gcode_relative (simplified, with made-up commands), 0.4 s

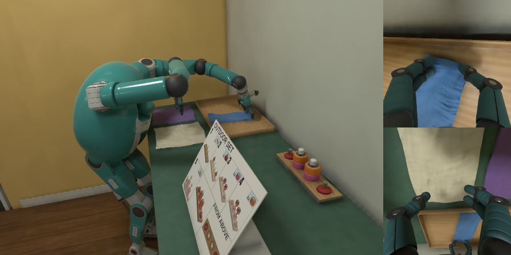R 299 89 146, 0 0 -100, -43 91 0, 65, tips 0 -42 145, 12 40 146, -12 40 146. L 639 319 30, 21 36 -91, 46 -86 -23, 45, tips 0 31 145, 12 -30 146, -12 -31 147. Base. Camera 735 -1154 667, -27 86 -43, 96 25 -9

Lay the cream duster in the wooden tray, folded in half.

T1 G91 G1 X0.0 Y0.0 Z0.0 A0.0 B0.0 C0.0 S65.6
T2 G91 G1 X-0.5 Y-0.9 Z7.4 A-0.1 B0.2 C0.0 S45.5
T2 M100 (middle) 0.0 -1.1 0.1
